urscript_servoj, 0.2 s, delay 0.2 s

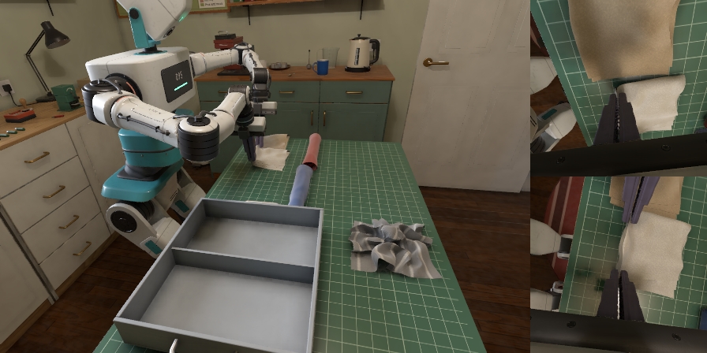R joints 80 24 -86 115 -99 75 2, 358 33 40, 1 31 -95, 100 -2 0, 4. L joints 95 54 -102 124 94 -68 -25, 366 143 40, -1 -26 -96, 100 -4 0, 3. Torso joints 297. Base. Camera 589 -904 508, -17 85 -50, 98 17 -5
servoj([1.3910, 0.4132, -1.5055, 1.9995, -1.7345, 1.3151, 0.0285]) # right
rq_move(248) # right
servoj([1.6610, 0.9494, -1.7878, 2.1634, 1.6466, -1.1791, -0.4301]) # left
rq_move(248) # left
set_torso([0.297])
set_base([0.000, 0.000, 0.0000])

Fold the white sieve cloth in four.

servoj([1.3618, 0.4094, -1.5361, 2.0400, -1.7875, 1.3006, 0.0764]) # right
rq_move(246) # right
servoj([1.6406, 0.9690, -1.8260, 2.2160, 1.5863, -1.1459, -0.3921]) # left
rq_move(246) # left
set_torso([0.299])
